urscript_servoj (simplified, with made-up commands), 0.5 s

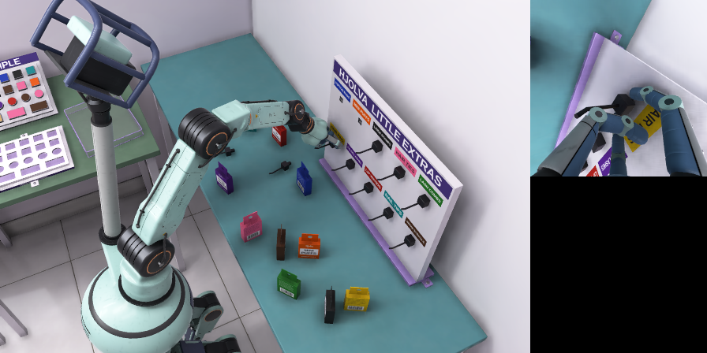R joints -19 23 88 -36 27 48, 641 168 979, 61 -2 -79, 79 -3 61, 40, tips 0 28 103, 24 13 147, -25 13 147. Torso joints 185. Base. Camera -35 -839 2231, 26 59 -76, 91 -42 -2
servoj([-0.3398, 0.4036, 1.5290, -0.6235, 0.4764, 0.8304])
rq_move(184)
set_thumb([0.000, 0.028, 0.103])
set_index([0.024, 0.013, 0.147])
set_middle([-0.025, 0.013, 0.147])
set_torso([0.185])
set_base([0.000, 0.000, 0.0000])

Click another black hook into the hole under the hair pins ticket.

servoj([-0.3370, 0.3517, 1.5918, -0.5958, 0.4467, 0.7748])
rq_move(181)
set_index([0.025, 0.015, 0.146])
set_middle([-0.025, 0.014, 0.146])
